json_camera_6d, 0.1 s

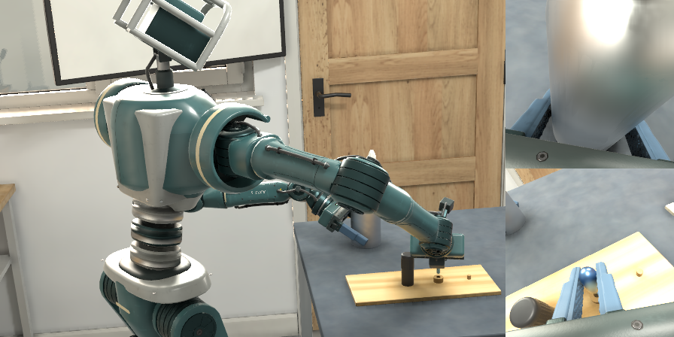R 416 195 1775, 24 31 92, 97 1 -26, 16. L 295 168 2031, 81 54 -24, -45 30 -84, 74. Base. Camera 822, -6 -95 -30
{"right": {"position": [0.416, 0.195, 1.775], "rotation": [0.084, -0.952, 0.295, 0.967, 0.006, -0.255], "gripper": 0.016}, "left": {"position": [0.295, 0.168, 2.031], "rotation": [0.381, -0.787, -0.485, -0.450, 0.300, -0.841], "gripper": 0.074}, "base": [0.000, 0.000, 0.000]}

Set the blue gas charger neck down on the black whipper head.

{"right": {"position": [0.408, 0.164, 1.773], "rotation": [0.113, -0.951, 0.287, 0.953, 0.022, -0.301], "gripper": 0.011}, "left": {"position": [0.294, 0.168, 2.031], "rotation": [0.384, -0.786, -0.484, -0.450, 0.299, -0.842], "gripper": 0.064}, "base": [0.000, 0.000, 0.000]}
